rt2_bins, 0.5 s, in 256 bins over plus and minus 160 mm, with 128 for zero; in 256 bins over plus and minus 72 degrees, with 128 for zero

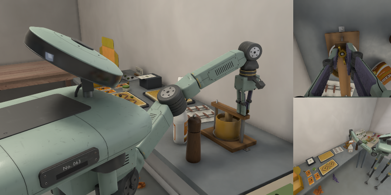R 826 -116 176, 0 0 -100, -93 36 0, 16. Base. Camera -223 -600 621, 66 67 -33, 70 -71 -3

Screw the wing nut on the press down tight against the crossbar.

0 128 128 128 128 128 22 239 128 128 128
